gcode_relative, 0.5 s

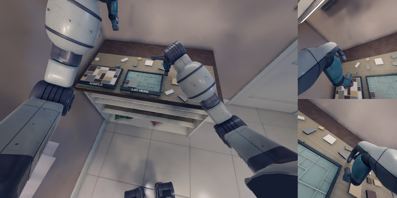R 764 -223 60, -1 -1 -100, 95 -32 -1, 10, tips 24 35 134, 27 76 136, 9 56 79. L 838 48 336, 0 0 -100, -100 0 0, 33, tips 23 -22 138, 24 -95 140, 9 -54 93. Base. Camera 200 -11 614, 54 -9 -84, -16 -99 0

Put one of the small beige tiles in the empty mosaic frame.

T1 G91 G1 X-1.6 Y110.6 Z-3.2 A-0.1 B-0.4 C-1.7 S0.0
T2 G91 G1 X0.0 Y0.0 Z0.0 A0.0 B0.0 C0.0 S32.8
